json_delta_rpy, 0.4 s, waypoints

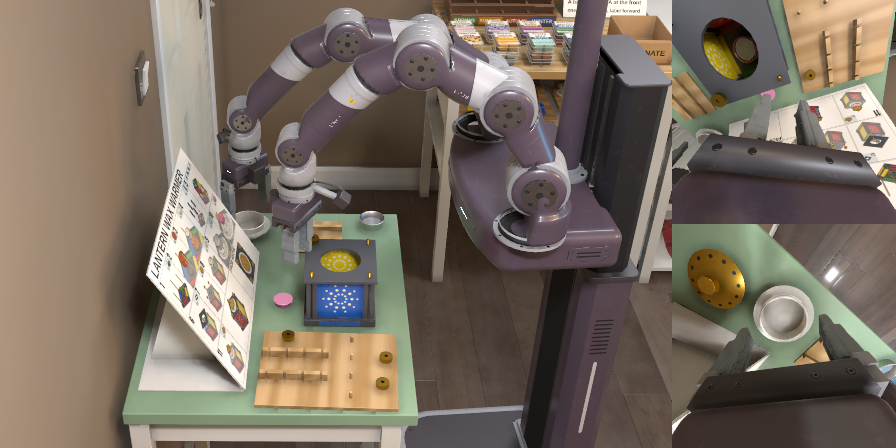R 565 -213 70, 0 0 -100, -74 -67 0, 92. L 473 109 174, -1 0 -100, 57 82 0, 37. Base. Camera 552 1551 1213, -9 -82 -56, -100 9 1

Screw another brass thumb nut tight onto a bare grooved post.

{"right": {"position": {"x": 0.0, "y": -0.2, "z": -0.1}}, "left": {"position": {"x": 8.0, "y": 21.7, "z": -11.1}, "rotation": {"roll": -0.1, "pitch": -0.1, "yaw": 28.6}}}
